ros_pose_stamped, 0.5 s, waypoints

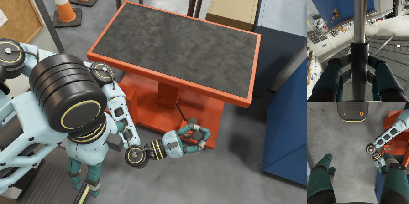R 469 69 1030, 0 0 -100, 0 100 0, 112, tips 19 -66 131, 19 66 131, -19 66 131, -19 -66 131. L 673 287 829, 79 59 18, -62 72 32, 0, tips 18 5 131, 19 -4 130, -19 -4 129, -19 5 130. Camera 602 -30 1460, -16 50 -85, 94 34 3
right_pose: {position: {x: 0.4694, y: 0.0693, z: 1.0296}, orientation: {x: 0.000, y: -1.000, z: 0.001, w: 0.001}}
right_gripper: {position: 0.1117}
right_thumb: {thumb_x: 0.0186, thumb_y: -0.0658, thumb_z: 0.1312}
right_index: {index_x: 0.0186, index_y: 0.0657, index_z: 0.1312}
right_middle: {middle_x: -0.0186, middle_y: 0.0657, middle_z: 0.1312}
right_ring: {ring_x: -0.0186, ring_y: -0.0657, ring_z: 0.1312}
left_pose: {position: {x: 0.6729, y: 0.2875, z: 0.8293}, orientation: {x: -0.100, y: 0.634, z: 0.361, w: 0.677}}
left_gripper: {position: 0.0000}
left_thumb: {thumb_x: 0.0180, thumb_y: 0.0049, thumb_z: 0.1307}
left_index: {index_x: 0.0186, index_y: -0.0041, index_z: 0.1297}
left_middle: {middle_x: -0.0186, middle_y: -0.0043, middle_z: 0.1293}
left_ring: {ring_x: -0.0186, ring_y: 0.0049, ring_z: 0.1299}

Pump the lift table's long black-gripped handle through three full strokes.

right_pose: {position: {x: 0.4699, y: 0.0691, z: 1.0295}, orientation: {x: 0.000, y: -1.000, z: 0.000, w: 0.000}}
left_pose: {position: {x: 0.6721, y: 0.2019, z: 0.7853}, orientation: {x: -0.044, y: 0.604, z: 0.413, w: 0.680}}
left_thumb: {thumb_x: 0.0183, thumb_y: -0.0246, thumb_z: 0.1100}
left_index: {index_x: 0.0186, index_y: 0.0321, index_z: 0.0985}
left_middle: {middle_x: -0.0186, middle_y: 0.0320, middle_z: 0.0992}
left_ring: {ring_x: -0.0186, ring_y: -0.0329, ring_z: 0.0988}
